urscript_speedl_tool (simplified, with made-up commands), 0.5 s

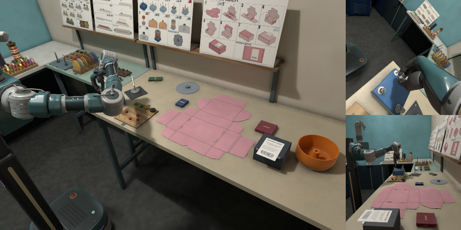R -481 692 1227, 0 100 0, -93 0 37, 6, tips 16 37 124, 24 57 125, 6 58 125, -10 42 56, -22 42 51. Base. Camera 834, -6 60 80, 100 9 0

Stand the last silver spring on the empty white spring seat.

speedl(in_tool([-0.001, 0.071, -0.004, 0.00, -0.01, -0.10]), a=5)
rq_move(255)
set_thumb([-0.002, -0.006, 0.001])
set_index([0.000, 0.000, 0.000])
set_middle([0.000, 0.003, 0.001])
set_ring([0.000, 0.000, 0.000])
set_little([0.000, 0.000, 0.000])
set_base([0.000, 0.000, 0.000])
